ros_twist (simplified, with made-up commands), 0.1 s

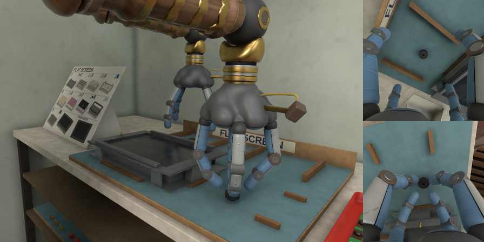R 520 -233 833, 0 0 -100, -63 77 0, 37, tips 0 -29 179, 29 0 179, 0 28 178, -29 0 179. L 735 99 876, 0 0 -100, -9 -100 0, 173, tips 0 94 184, 98 0 182, 0 -99 182, -98 0 182. Camera 145 -500 1026, 66 73 -18, 75 -67 2

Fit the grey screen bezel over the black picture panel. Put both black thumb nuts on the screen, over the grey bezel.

right_twist: {linear: {x: 0.000, y: 0.000, z: 0.000}, angular: {x: 0.00, y: 0.00, z: 0.00}}
right_gripper: {position: 0.037}
right_thumb: {thumb_x: 0.000, thumb_y: 0.000, thumb_z: 0.000}
right_index: {index_x: 0.000, index_y: 0.000, index_z: 0.000}
right_middle: {middle_x: 0.000, middle_y: 0.000, middle_z: 0.000}
right_ring: {ring_x: 0.000, ring_y: 0.000, ring_z: 0.000}
left_twist: {linear: {x: 0.000, y: 0.000, z: 0.000}, angular: {x: 0.00, y: 0.00, z: 0.00}}
left_gripper: {position: 0.126}
left_thumb: {thumb_x: 0.000, thumb_y: -0.121, thumb_z: 0.011}
left_index: {index_x: -0.085, index_y: 0.000, index_z: 0.020}
left_middle: {middle_x: 0.000, middle_y: 0.082, middle_z: 0.019}
left_ring: {ring_x: 0.083, ring_y: 0.000, ring_z: 0.019}
